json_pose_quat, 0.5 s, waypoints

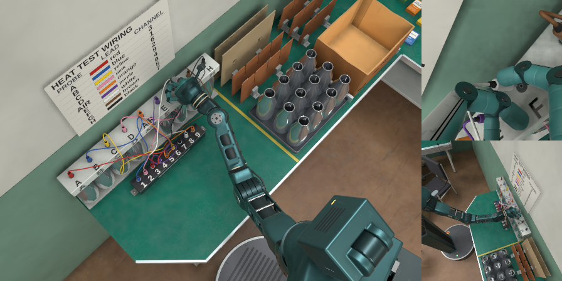R 724 -327 276, 86 -19 -47, -47 5 -88, 23, tips 0 28 104, 14 8 138, -13 7 135. Base. Camera 204 224 1505, 21 -33 -92, -84 -54 1
{"arm": {"position": [0.724, -0.327, 0.276], "rotation": [0.312, -0.552, 0.655, -0.411], "gripper": 0.023, "thumb": [0.000, 0.028, 0.104], "index": [0.014, 0.008, 0.138], "middle": [-0.013, 0.007, 0.135]}, "base": [0.000, 0.000, 0.000]}

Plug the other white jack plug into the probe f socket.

{"arm": {"position": [0.725, -0.326, 0.271], "gripper": 0.008, "thumb": [0.000, 0.029, 0.104], "index": [0.002, 0.001, 0.129], "middle": [-0.005, 0.003, 0.129]}}
